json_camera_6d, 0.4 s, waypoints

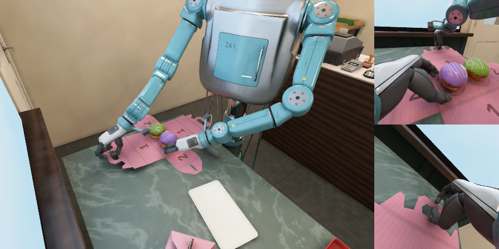R -307 129 849, -23 87 43, -79 9 -60, 4, tips 18 32 107, 19 59 109, 6 45 63. L -55 95 933, -52 26 81, 78 -25 58, 63, tips 19 -7 125, 21 -85 126, 6 -86 125. Base. Camera 641, 3 -81 -58
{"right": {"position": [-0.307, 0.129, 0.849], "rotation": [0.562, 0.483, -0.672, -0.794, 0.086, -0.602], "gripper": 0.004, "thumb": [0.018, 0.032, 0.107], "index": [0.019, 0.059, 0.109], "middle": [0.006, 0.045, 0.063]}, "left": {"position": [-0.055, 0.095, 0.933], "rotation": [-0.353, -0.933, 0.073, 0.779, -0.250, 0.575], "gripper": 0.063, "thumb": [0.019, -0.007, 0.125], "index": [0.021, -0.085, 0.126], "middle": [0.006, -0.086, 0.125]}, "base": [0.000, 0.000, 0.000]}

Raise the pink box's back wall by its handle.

{"right": {"position": [-0.297, 0.093, 0.832], "rotation": [0.568, 0.465, -0.679, -0.710, -0.140, -0.690], "gripper": 0.000, "thumb": [0.019, 0.047, 0.099], "index": [0.021, 0.043, 0.099], "middle": [0.006, 0.045, 0.062]}, "left": {"position": [-0.054, 0.101, 0.939], "rotation": [-0.361, -0.929, 0.080, 0.779, -0.253, 0.574], "gripper": 0.063, "thumb": [0.010, -0.008, 0.124], "index": [0.021, -0.086, 0.126], "middle": [0.003, -0.086, 0.126]}, "base": [0.000, -0.001, 0.000]}
